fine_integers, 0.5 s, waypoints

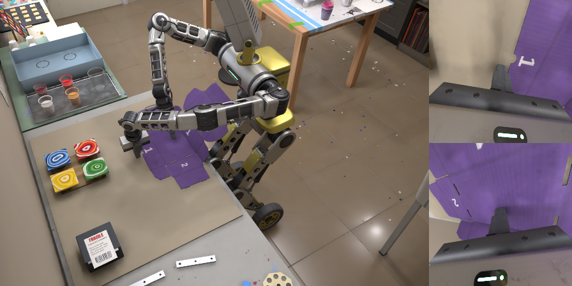R 399 -16 25, 0 46 -89, 0 -89 -46, 0. L 578 21 33, 0 -9 -100, -100 1 0, 0. Base. Camera 783 1088 1196, -32 -61 -72, -88 47 0
39929,-1581,2471,-26656,-4,-13,0,57771,2115,3283,21639,-21860,964,0,0,0,0

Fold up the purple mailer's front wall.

40018,-1600,2022,-26688,2,6,0,56707,1891,1732,21923,-22143,359,0,-9,-2,0
